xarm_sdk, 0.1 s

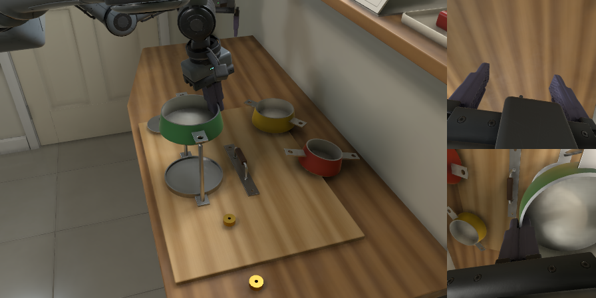R 408 -244 196, 18 4 -98, -96 -23 -18, 4. L 616 336 119, 0 0 -100, 91 -42 0, 94. Base. Camera 172 -986 673, 26 75 -61, 95 -32 0
right.set_servo_cartesian([408.0, -244.5, 196.4, -169.6, -0.4, -76.3])
right.set_gripper_position(40)
left.set_servo_cartesian([615.7, 336.1, 119.2, -180.0, -0.1, 65.0])
left.set_gripper_position(850)
base.move(0.0, 0.0, 0.0)

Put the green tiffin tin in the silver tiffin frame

right.set_servo_cartesian([408.1, -244.3, 190.6, -170.0, -0.7, -76.3])
right.set_gripper_position(0)
left.set_servo_cartesian([615.9, 336.2, 119.3, -180.0, -0.1, 65.0])
base.move(0.0, 0.1, 0.0)
